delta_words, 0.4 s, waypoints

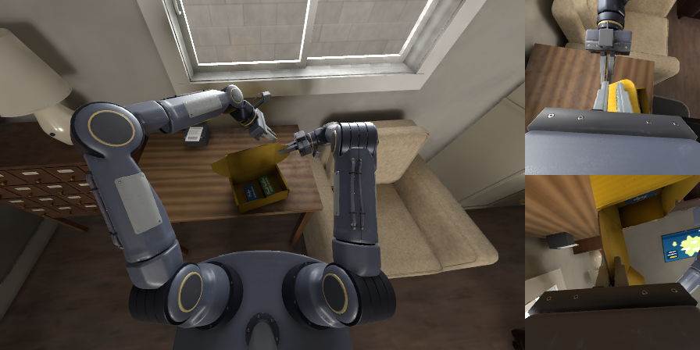R 82 570 536, -93 34 -14, 10 -13 -99, 6. L 40 468 514, 64 76 11, 16 2 -99, 12. Base. Head 0 54. Camera 1504, 0 82 58, 100 0 0

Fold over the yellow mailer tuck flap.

R right 2 away 3 tipnear 1 cw 1 close 6 L left 4 down 62 near 22 tipnear 4 ccw 8 tipleft 14 open 2 B500500500
